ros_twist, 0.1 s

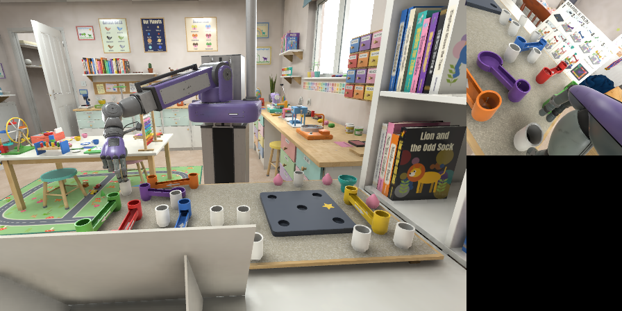R 552 -211 102, 0 0 -100, 87 50 0, 50, tips 15 15 122, 24 80 123, 6 80 123, -8 32 78, -18 32 71. Base. Camera 1247 318 415, -94 -18 -30, -18 98 -2

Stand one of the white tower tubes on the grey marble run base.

twist: {linear: {x: -0.005, y: 0.002, z: -0.061}, angular: {x: 0.00, y: 0.00, z: 0.00}}
gripper: {position: 0.049}
thumb: {thumb_x: 0.000, thumb_y: 0.021, thumb_z: 0.000}
index: {index_x: -0.002, index_y: -0.014, index_z: 0.000}
middle: {middle_x: 0.000, middle_y: -0.013, middle_z: -0.004}
ring: {ring_x: 0.000, ring_y: 0.000, ring_z: 0.000}
little: {little_x: 0.000, little_y: 0.000, little_z: 0.000}
cmd_vel: {linear: {x: 0.000, y: 0.000}, angular: {z: 0.00}}
